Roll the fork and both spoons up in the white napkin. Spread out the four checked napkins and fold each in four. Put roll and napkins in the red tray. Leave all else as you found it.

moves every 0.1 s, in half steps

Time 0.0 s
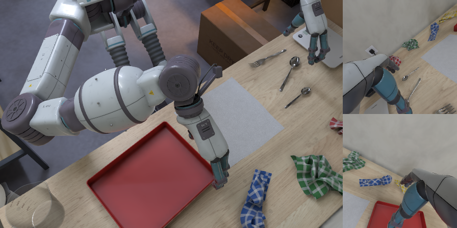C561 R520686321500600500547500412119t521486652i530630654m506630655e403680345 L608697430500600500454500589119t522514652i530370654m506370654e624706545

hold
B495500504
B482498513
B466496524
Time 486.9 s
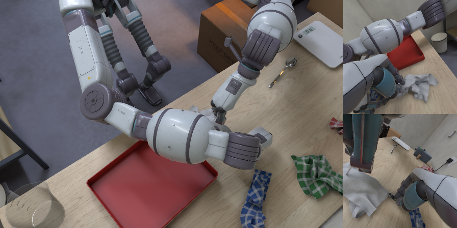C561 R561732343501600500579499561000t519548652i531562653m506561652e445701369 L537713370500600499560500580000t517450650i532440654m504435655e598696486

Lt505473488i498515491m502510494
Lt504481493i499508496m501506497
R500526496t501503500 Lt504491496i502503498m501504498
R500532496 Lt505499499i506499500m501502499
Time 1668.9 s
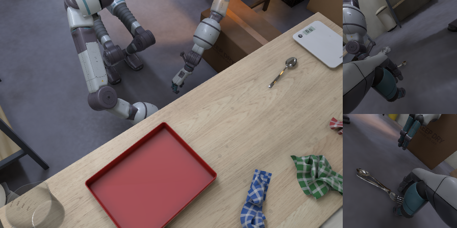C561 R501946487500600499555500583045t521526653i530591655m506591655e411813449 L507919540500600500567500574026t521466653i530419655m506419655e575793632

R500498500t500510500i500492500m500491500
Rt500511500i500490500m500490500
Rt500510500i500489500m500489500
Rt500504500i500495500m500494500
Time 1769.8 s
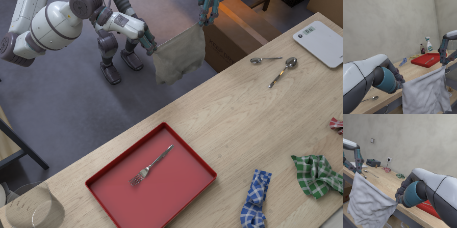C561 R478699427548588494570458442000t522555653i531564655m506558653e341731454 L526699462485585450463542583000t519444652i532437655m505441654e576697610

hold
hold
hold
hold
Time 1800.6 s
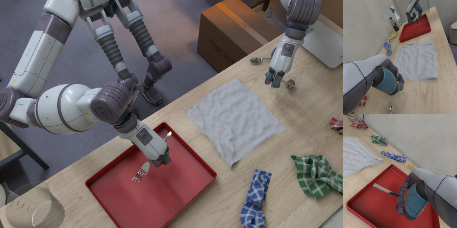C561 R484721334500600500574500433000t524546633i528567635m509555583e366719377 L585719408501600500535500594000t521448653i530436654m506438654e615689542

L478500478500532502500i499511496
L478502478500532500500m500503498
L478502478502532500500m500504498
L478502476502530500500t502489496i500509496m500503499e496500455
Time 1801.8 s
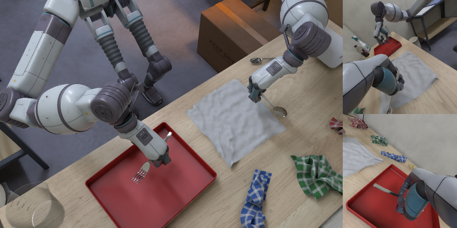C561 R483721334500600500574500433000t524546633i528567635m509555583e366719377 L571720394500600500585501552000t521448652i530436655m506439654e610694512

L476506476500530498500m500501499e485496448
L474504473500530500500t502490497i499507497e481498442
L474504473500532500500t502493498i499506498
L474504473502532500500t502494498i500505498m500502500
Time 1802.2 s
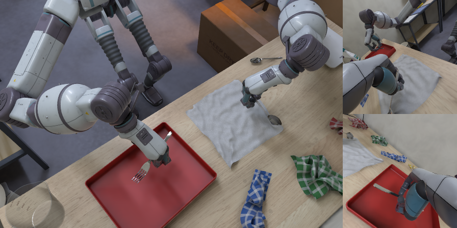C561 R484720334500600500574500433000t524546633i528567635m509555583e366718377 L566721389499600500595501531000t521448653i530436655m506438653e606694500

L471506471502534498500i500506498
L467508467500534498500
L465510463500536498500t501492498
L465512463500538500500t501494498e462492430
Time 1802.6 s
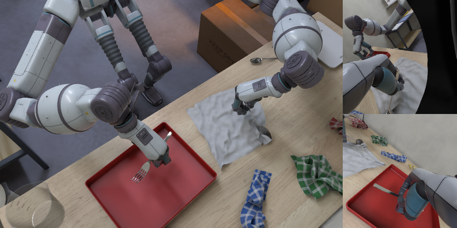C561 R484720334500600500574500433000t524546633i528567635m509555583e366718377 L559723381500600500600500503000t521449653i530436655m506439654e599694486

L465512467500534500500t501493498
L470514473500528498500t502491497i499507497m500502499
L482514482500518498500t502490497i499508497
L491516489500510498500
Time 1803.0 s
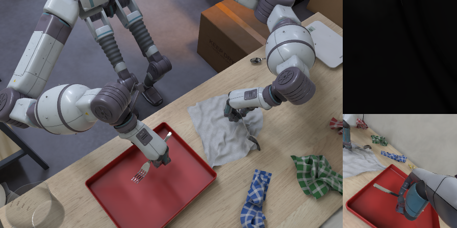C561 R483721334500600500574500433000t524546633i528567635m509555583e366719377 L553726376500600500599500485000t520448653i530436655m505439654e593694475

L496518496m501503498
L498520498t502490497i500509497
L498518500
L498516500t502489496
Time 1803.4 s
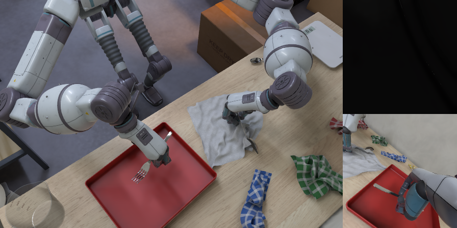C561 R484721334500600500574500433000t524546633i528567635m509555583e366719377 L553730376500600500599500484000t521449653i530436655m506439654e592695474

Lt502488496
hold
Li499510496
Lt502488496m500504499
Lt502491497i499507497m500503499
Lt501497499i500502499m500501499
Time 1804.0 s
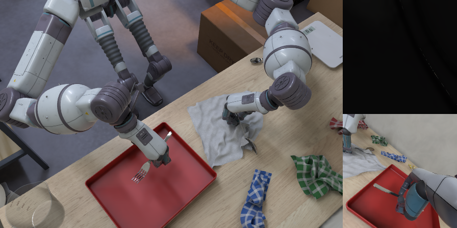C561 R484721334500600500574500433000t524546633i528567635m509555583e366719377 L553731376500600500599500484000t521448653i530436655m506440654e592696475

Lt500501500i500499500m500499500
Lm500499500
Lt500501500i500499500m500499500
Lt500501500i500499500m500498500
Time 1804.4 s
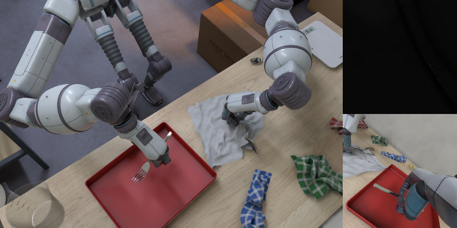C561 R483721334500600500574500433000t524546633i528567635m509555583e366719377 L553731376500600500599500484000t521450653i531434655m506438654e592696475

Lt500503500i500497500m500496500
Lt500507500i500493500m500490501
Lt501510500i500491499m500488500
Li499492500m500490500
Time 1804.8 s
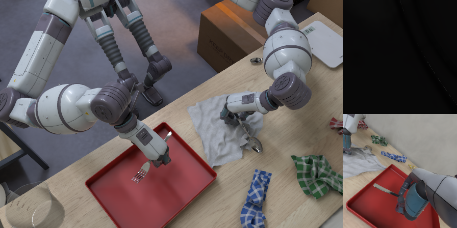C561 R484721334500600500574500433000t524546633i528567635m509555583e366719377 L553731376500600500599500484007t521457653i531428655m506429654e592696475

Lt500505500
Lt500502500
hold
hold
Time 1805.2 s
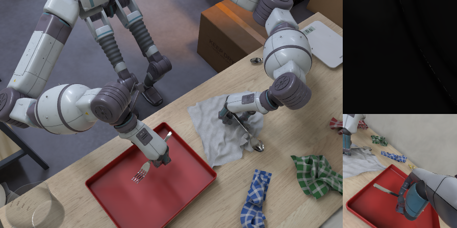C561 R484721334500600500574500433000t524546633i528567635m509555583e366719377 L553731376500600500599500484017t521461653i530424655m506424654e592696475

hold
L500490500
L500480500
L500472500
L500472500
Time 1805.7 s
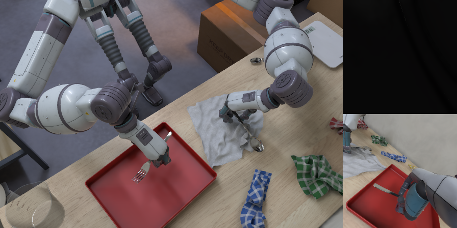C561 R484721334500600500574500433000t524546633i528567635m509555583e366719377 L553727376501600500599499484017t522461653i530424655m506424654e592695474

L500474500500498500500e502482500
L502480504500496502500
L507482511500492502500
L512484517500486500500
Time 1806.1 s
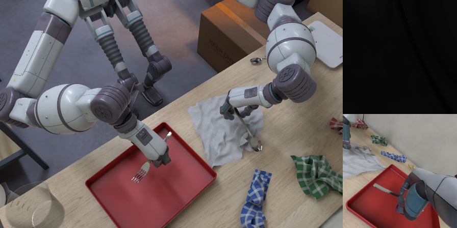C561 R483721334500600500574500433000t524546633i528567635m509555583e365718377 L553723377500600500599500487017t521461653i530423655m506424654e593692476

L518482524500478500500
L521482530500472500500
L525484534500468500500
L526486539500466502500e538498568
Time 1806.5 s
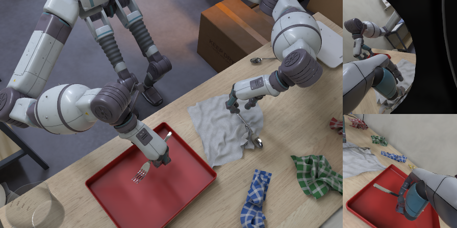C561 R484721334500600500574500433000t524546633i528567635m509555583e365718377 L558719382501600500600499507017t521461653i530423655m506424654e599692486

L528488541500464502500t500499500e539496578
L530488543500462502500
L530488545500460500500
L530490545500460500500
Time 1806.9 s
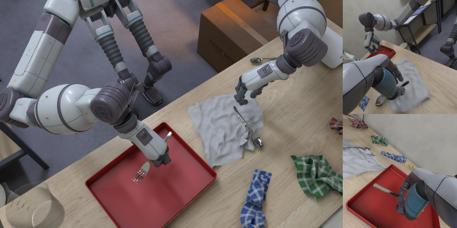C561 R484721334500600500574500433000t524546633i528567635m509555583e365719377 L564716391501600500594499534017t522461653i530423655m506424654e607691502

L530494543498462502500
L528496543498464502500
L526498541500466502500e519492574
L523498538500468500500
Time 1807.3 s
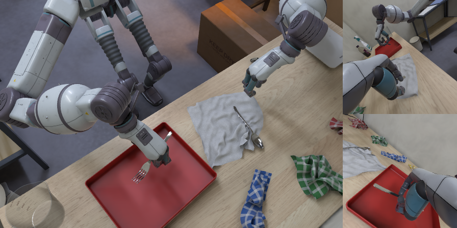C561 R484721334500600500574500433000t524546633i528567635m509555583e366719377 L570715400500600500582500558017t522461653i530423655m506424654e612691518

L522500540500468500500
L522500542500466500500
L526500545500464502500
L526500545500464502500
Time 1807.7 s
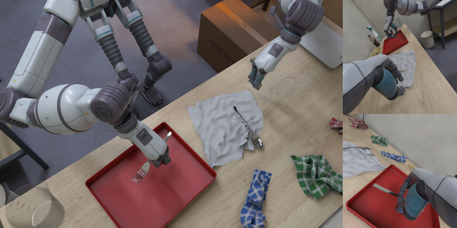C561 R483721334500600500574500433000t524546633i528567635m509555583e366719377 L575715409500600500565500576017t522461653i530423655m506424654e614690533

L526500547500464500500
L524500548500462500500e502484581
L522502548498462500500
L522502546498464500500
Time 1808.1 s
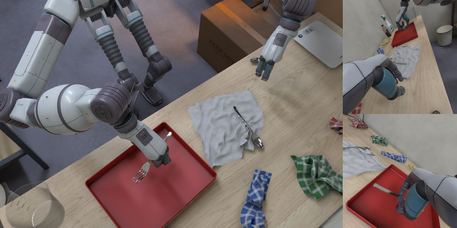C561 R484721334500600500574500433000t524546633i528567635m509555583e366719377 L580716419500600500541500591017t521461653i530423655m506424654e615687549

L522502544500466500500
L522502542500468500500
L520502540500470500500
L517502538500472500500
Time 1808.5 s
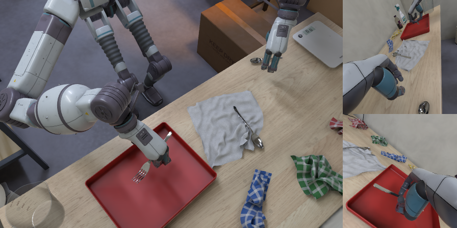C561 R484721334500600500574500433000t524546633i528567635m509555583e366719377 L584716428500600500518500598017t522461653i530423655m506424654e613686562

L515500534500474500500
L513502529500478500500
L510502523502482500500
L508502519502488500500
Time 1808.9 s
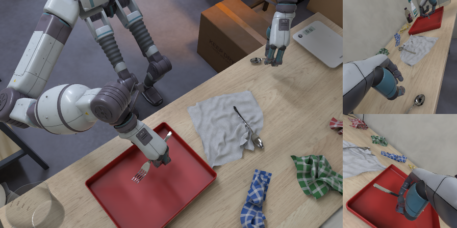C561 R484720334500600500574500433000t524546633i528567635m509555583e366719377 L587717434500600500501500600017t522461653i530423655m506424654e612685570

L505500511500494500500
hold
hold
hold
Lt500501501i500498501m500501500
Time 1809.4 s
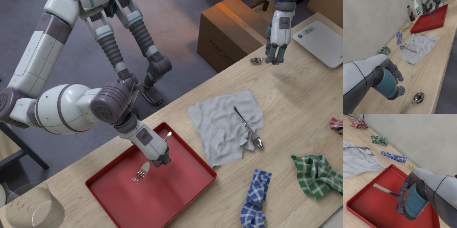C561 R484721334500600500574500433000t524546633i528567635m509555583e366719377 L588717435500600500499500600017t521461653i530423655m506424654e612685572

Lt499512503i499485503m500507495
Lt499531503i496466502m501522471
Lt500540500i494459499m502521452
Lt501540496i493465495m502511452
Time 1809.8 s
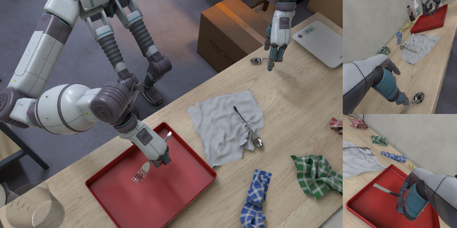C561 R484720334500600500574500433000t524546633i528567635m509555583e366719377 L588717435500600500499500600050t521489657i526390658m507445624e612685572

Li496480495m501501474
Lm501501490
Lm500499495
hold
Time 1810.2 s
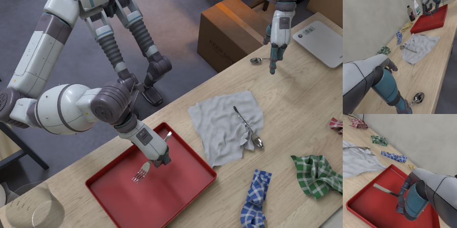C561 R484720334500600500574500433000t524546633i528567635m509555583e366719377 L588717435500600500499500600085t522513652i522370653m508446595e612685572

L499498492t500492501i500504501m500499497
L496496478502498500500t500488501i500507502e506494474
L493494463504498500500t500487501i500509501
L491492451504498498500t499489500i499510500
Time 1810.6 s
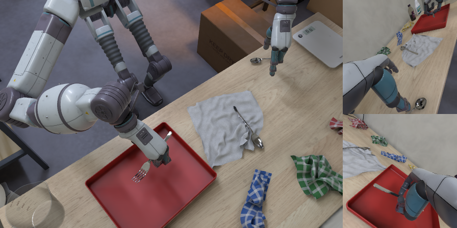C561 R483720334500600500574500433000t524546633i528567635m509555583e366718377 L587716430500600501498499600067t522500653i522380655m508446593e613684566

L489492443506496499500t499489500i499510500
L488490437506496501500t500490500i500510500
L486490430506496501500t501490496i500510500
L485492426508496499500t500495498i500510496
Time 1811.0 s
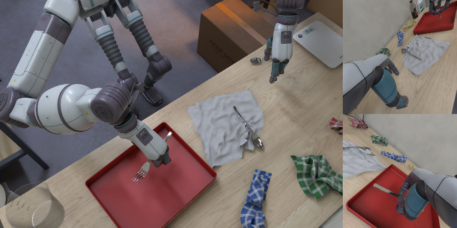C561 R484720334500600500574500433000t524546633i528567635m509555583e366718377 L584714417499600506495494600047t522487651i521393654m508446593e615684549

L483494424508496499500t500497496i500508494e499490400
L481494422508496499500t500497495i500505493e497486405
L481494422508496501500t500498496i501503494e493486407
L479494424508496501500t500499497
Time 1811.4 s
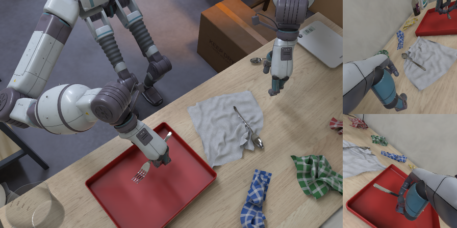C561 R483721334500600500574500433000t524546633i528567635m509555583e366719377 L581712401498599513492486599039t522484646i522402646m508446593e614682528

L481496426508496499500t500498498i500501500
L480498430508496499500t499499497i500500499
L478502432508496499500t501499498
L476506431510494501500i500500499
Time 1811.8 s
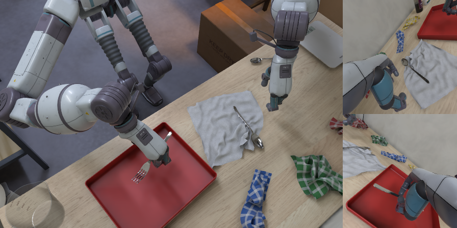C561 R484720334500600500574500433000t524546633i528567635m509555583e366719377 L576712386498598520489480597038t522482644i522402644m508446593e610680509

L475512427512494501500e468488409
L473516425514494501500e463486406
L471518425514496501500e458488408
L471518427514496501500
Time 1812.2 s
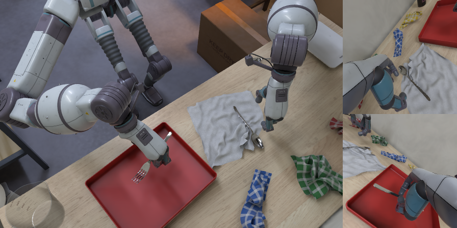C561 R484721334500600500574500433000t524546633i528567635m509555583e366719377 L571715373495595530486470594038t523482644i522402645m508446593e602678490

L472518433512496501500
L474520439512494499500
L479520448510496499500
L482514460508498501500
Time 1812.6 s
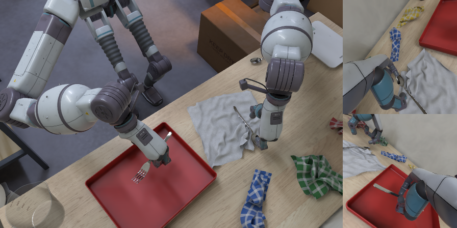C561 R483721334500600500574500433000t524546633i528567635m509555583e366719377 L565719359493592539483460590038t523482644i522402645m508446593e592678473

L490510475504498500500
L495504489
hold
hold
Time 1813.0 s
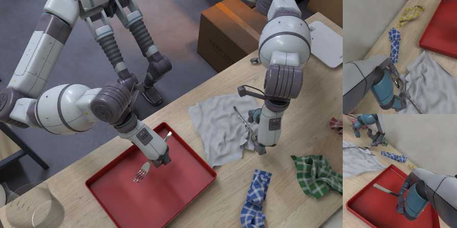C561 R484720334500600500574500433000t524546633i528567635m509555583e366719377 L564720357493591540482459589038t523482644i522402645m508446593e589678469

hold
L500502502498500500500t499503505i499496506
L499504506496500500500t499505508i500497509
L497506508492500499500t500508508i500491508
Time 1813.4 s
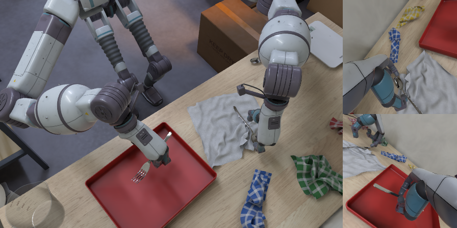C561 R483721334500600500574500433000t524546633i528567635m509555583e366719377 L564721358493592538482461590045t522487650i522397652m508446593e590678470

L495506510490500499500t496509505i500491504
L495506512490500497500t500508502i500491501
L495506512490500497500t503506500e519504530
L495508512488500499500t503504500i500498500e519504528
